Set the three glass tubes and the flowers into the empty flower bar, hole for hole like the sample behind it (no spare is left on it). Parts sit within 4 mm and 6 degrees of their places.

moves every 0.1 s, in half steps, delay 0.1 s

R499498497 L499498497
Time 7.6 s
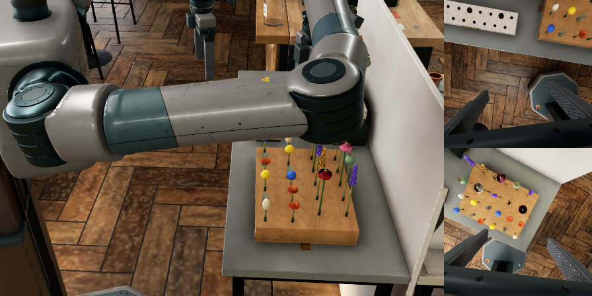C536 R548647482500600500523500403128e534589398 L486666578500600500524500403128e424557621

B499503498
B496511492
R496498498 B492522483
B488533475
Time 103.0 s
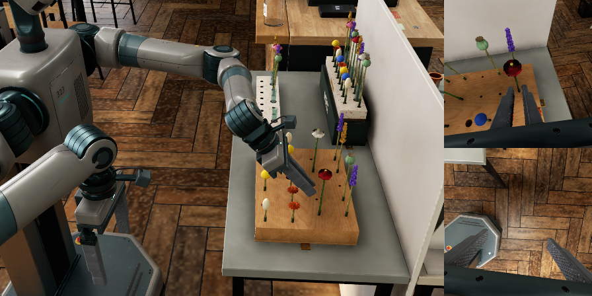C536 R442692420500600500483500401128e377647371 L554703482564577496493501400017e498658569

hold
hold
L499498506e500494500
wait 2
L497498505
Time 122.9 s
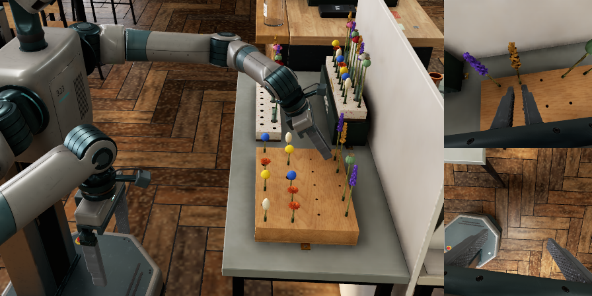C536 R442692420500600500483500401128e376646371 L574711527554584497493501400017e500664606

Le499510493
hold
hold
hold
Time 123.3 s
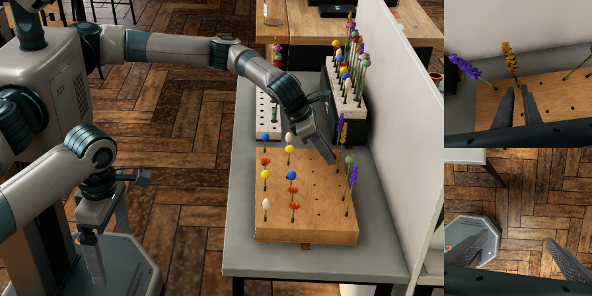C536 R442692420500600500483500401128e376646371 L576713526555584496493500400017e500665604

L511518501
L523536503
L530548502
L530546502
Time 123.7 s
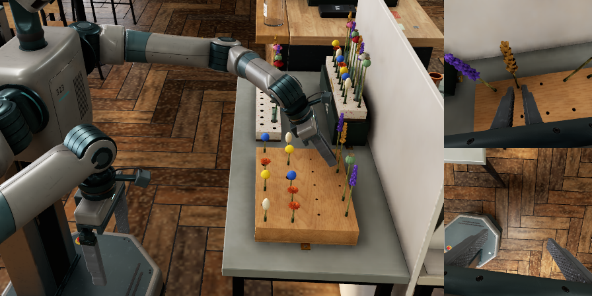C536 R442692420500600500483500401128e376646371 L578716526555584496493500400017e500667603

L521532502
L511518501
hold
hold
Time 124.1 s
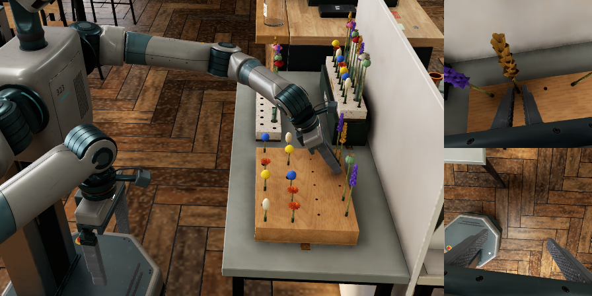C536 R442692420500600500483500401128e376646371 L582722526555584496493500400017e500670601

hold
L499498502500500500491
hold
hold
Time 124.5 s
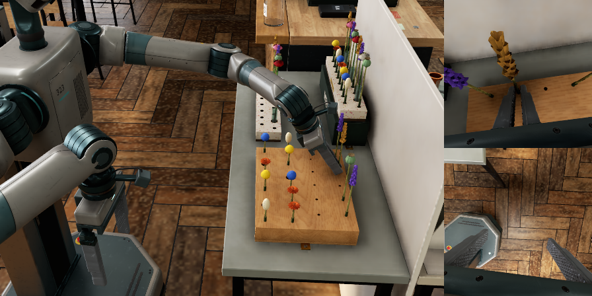C536 R442692420500600500483500401128e376646371 L582722526555584496493500400007e500670601

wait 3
L499474502
L499444502
L496402503e507448499
L492372507e507430504
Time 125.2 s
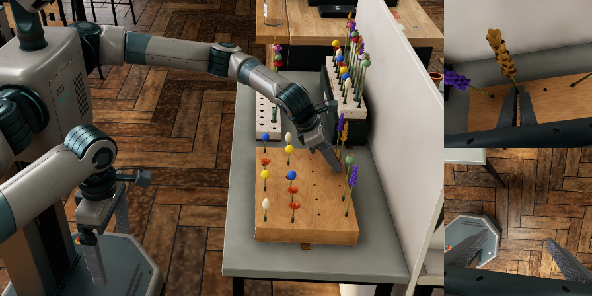C536 R442692420500600500483500401128e376646371 L582720526555584496493500400007e500669601

L474360521e506422525
Re503502499 L452366539
L424388563
L402408586
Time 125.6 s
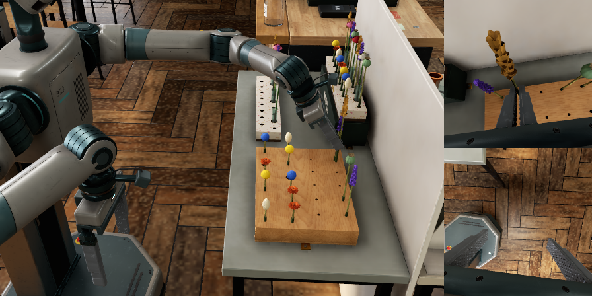C536 R442692420500600500483500401128e376647371 L579700528555583496493500400006e501657604

L386434604
L381456615501500503500
L379476623
L381490629500500504500
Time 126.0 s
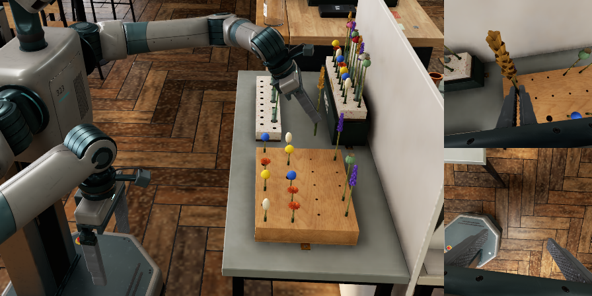C536 R442692420500600500483500401128e376646371 L563687542555583496493500400006e498652623

L385504635
L391514640
L402526646
L415534650e406514645
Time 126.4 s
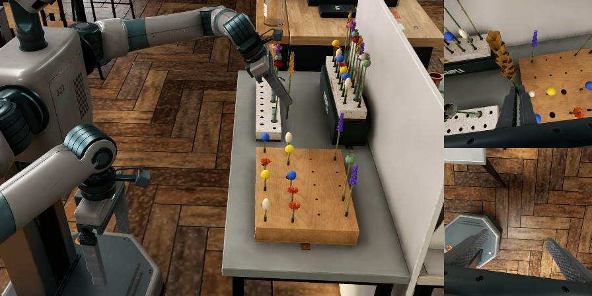C536 R442692420500600500483500401128e376646371 L545686563555584496493500400006e490654645

L432542656
L452546661500500504500
L480548664
L507546662
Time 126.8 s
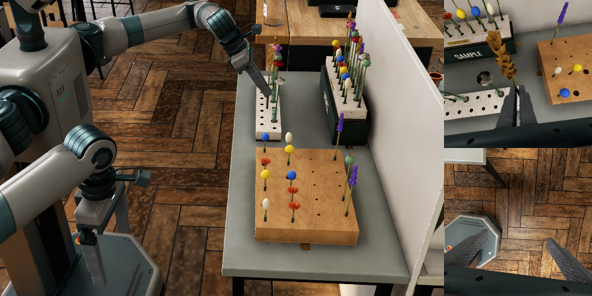C536 R442692420500600500483500401128e376647371 L534692587554584496493500400006e474657668

L536548654
L555548643502500501500
L558550618
L552550590
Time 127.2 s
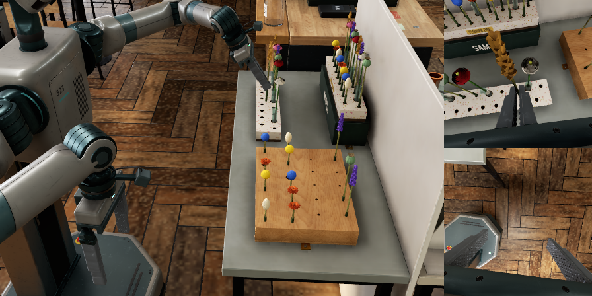C536 R442692420500600500483500401128e376647371 L538700611553585495492499400006e456659684

L533552554e481508511
L518548527
L506534510
hold
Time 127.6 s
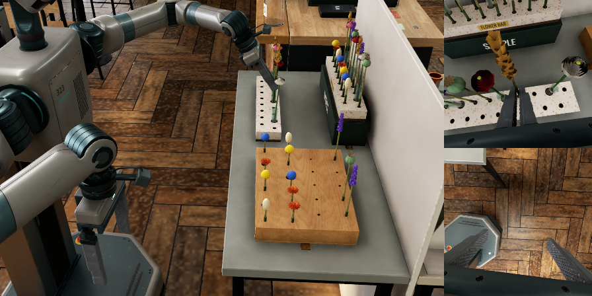C536 R442692420500600500483500401128e376646371 L545708622552585496492500400006e451661687

hold
hold
hold
hold
hold
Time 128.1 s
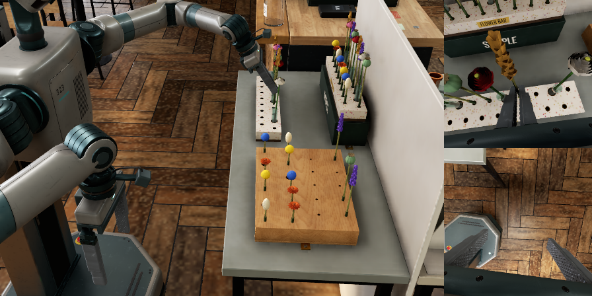C536 R442692420500600500483500401128e376646371 L545711623553585496492500400006e451661687

L498498499
L499498497
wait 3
L497506501
L497516501501500498500
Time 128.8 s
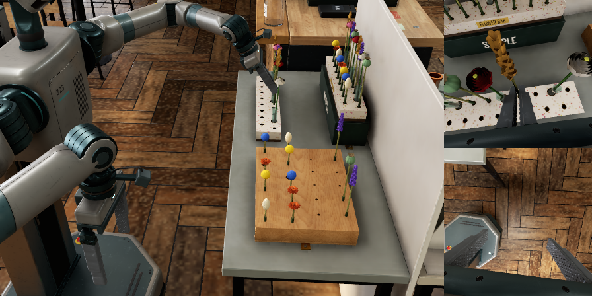C536 R442692420500600500483500401128e376646371 L545711623553585496492500400006e451661687

L497530501
L497538501
L497544501
L497544501
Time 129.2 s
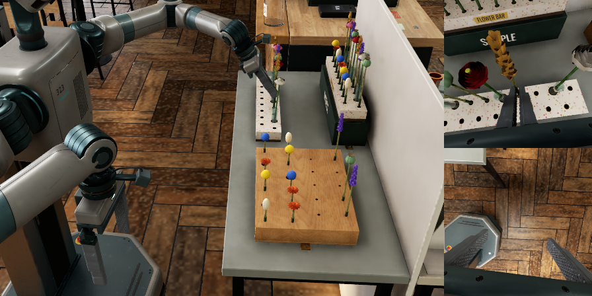C536 R442692420500600500483500401128e376646371 L545716623553585497492501400006e451663687

L500534500
L498522499
hold
L498502499500500500511
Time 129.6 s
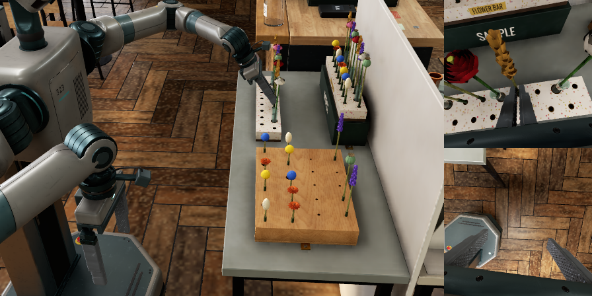C536 R442692420500600500483500401128e376646371 L545721623553585497492501400006e451665687

hold
hold
hold
hold
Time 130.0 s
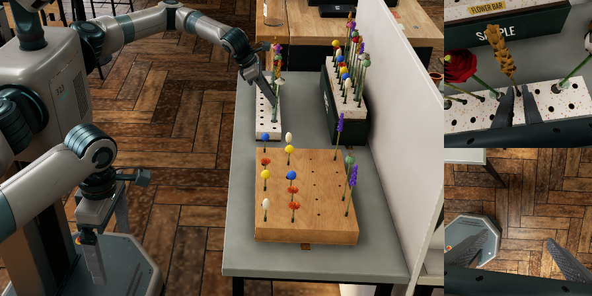C536 R442692420500600500483500401128e376646371 L545722623553585497492501400017e451665687

hold
L479490503
L458480499
L442470487
L438462463
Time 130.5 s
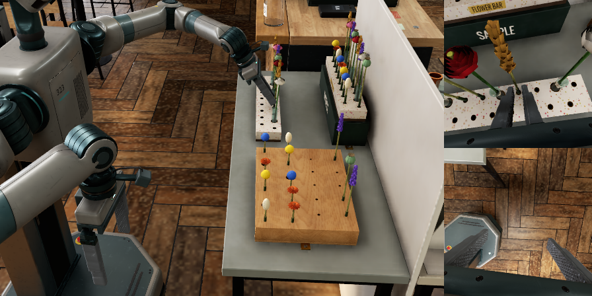C536 R442692420500600500483500401128e376646371 L543721623553585497493501400017e449664688

L445458422
L459454384e572504453
L483456353500500500500e610508422
L506460343
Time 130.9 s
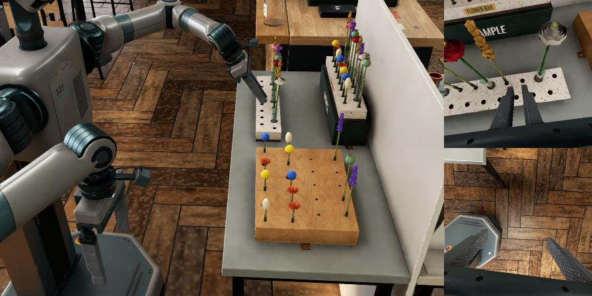C536 R442692420500600500483500401128e376646371 L534714613554584496492501400017e452664686

L534466341
L556472345499500497500
L578480351
L592486358e606506358
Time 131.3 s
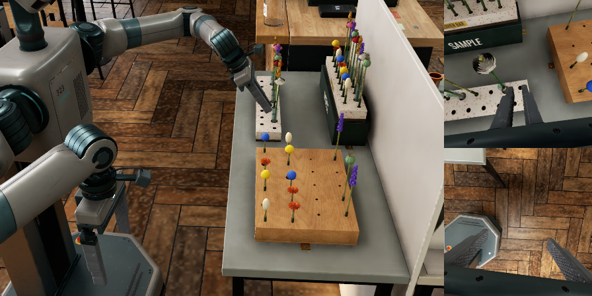C536 R442692420500600500483500401128e377646371 L538709588554584497493501400017e472665669

L602490365e592498363
L608494371
L612498372
L611500374
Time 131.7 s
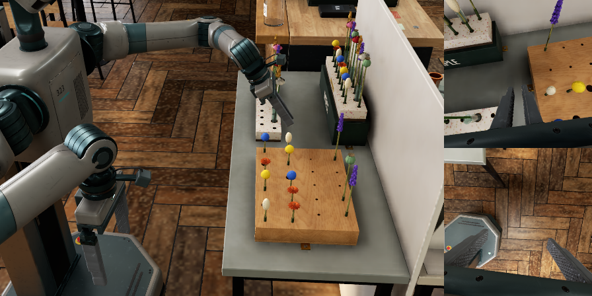C536 R442692420500600500483500401128e377647371 L553708566554584497493501400017e488666647

L604510384
L592518400
L572528431
L553532461
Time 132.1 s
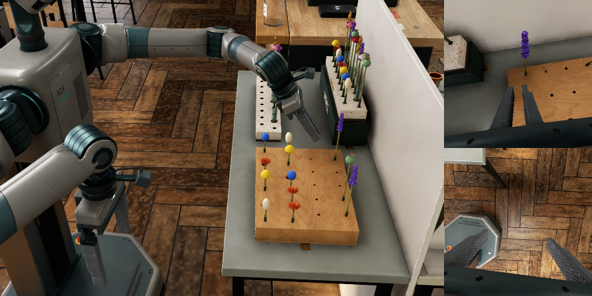C536 R442692420500600500483500401128e376647371 L569708548553584497493501400017e497666624

L531526486
Le502506487
L505504503
hold
